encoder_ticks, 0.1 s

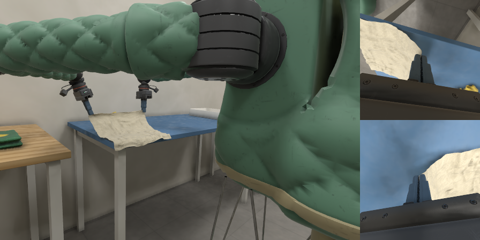R joints 100 30 -107 77 108 -82 -47, 919 -144 912, -11 7 -99, -99 -2 11, 2. L joints 89 38 -90 79 -72 80 -50, 915 179 912, -10 -35 -93, 99 0 -10, 2. Torso joints 581. Base. Camera -148 554 1040, 72 -68 -14, -68 -73 4
3186,2386,830,2919,3279,1117,1508,2,3061,2481,1026,2943,1230,2961,1474,2,581,0,0,2048

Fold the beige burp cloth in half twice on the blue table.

3187,2386,829,2918,3279,1116,1509,0,3061,2481,1025,2942,1230,2962,1474,0,581,0,0,2048
